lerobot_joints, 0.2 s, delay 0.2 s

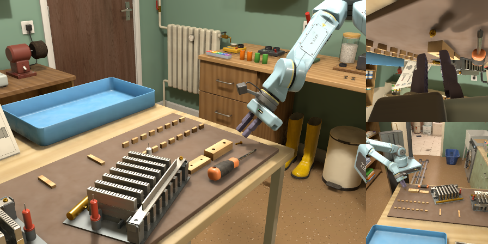R joints 78 62 66 135 55 -31 60, 494 -140 58, 62 19 -76, -51 83 -21, 17. Torso joints 582. Base. Camera 616 791 476, 4 -92 -40, -100 -5 1
{"j1.pos": 78.0, "j2.pos": 62.0, "j3.pos": 66.2, "j4.pos": 134.6, "j5.pos": 55.1, "j6.pos": -31.3, "j7.pos": 59.9, "grip.pos": 23, "t1.pos": 581.7, "forward.pos": 0.0, "left.pos": 0.0, "turn_left.pos": 0.0}

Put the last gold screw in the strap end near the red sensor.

{"j1.pos": 82.5, "j2.pos": 72.6, "j3.pos": 71.7, "j4.pos": 135.7, "j5.pos": 54.2, "j6.pos": -38.8, "j7.pos": 74.7, "grip.pos": 23, "t1.pos": 581.6, "forward.pos": 0.0, "left.pos": 0.0, "turn_left.pos": 0.0}
